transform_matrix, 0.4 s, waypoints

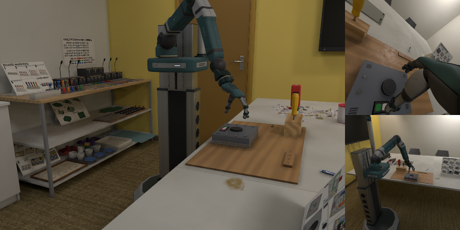R 372 487 129, 4 -1 -100, 52 86 1, 96, tips 15 -13 123, 24 106 124, 7 105 126. Base. Camera 1638 762 416, -88 -41 -22, -42 91 -1
matrix: -0.856 0.516 0.037 0.372 0.516 0.857 -0.014 0.487 -0.039 0.008 -0.999 0.129; gripper: 0.096; thumb: 0.015 -0.013 0.123; index: 0.024 0.106 0.124; middle: 0.007 0.105 0.126
base: 0.000 0.000 0.000

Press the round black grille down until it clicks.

matrix: -0.855 0.518 0.037 0.351 0.518 0.855 -0.016 0.455 -0.040 0.005 -0.999 0.187; thumb: 0.016 -0.012 0.123; index: 0.024 0.106 0.125; middle: 0.007 0.107 0.125
